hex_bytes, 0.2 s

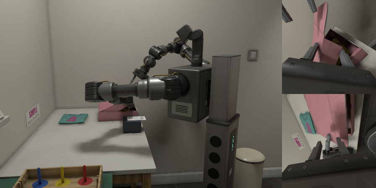R -55 299 1664, -56 82 -9, 81 57 13, 45. L -89 398 1630, -2 30 95, 43 86 -27, 64. Base. Camera 534, 0 21 98, 100 0 0

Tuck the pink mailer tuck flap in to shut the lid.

7F78008638278097FA5CC800800800800800800701800800800
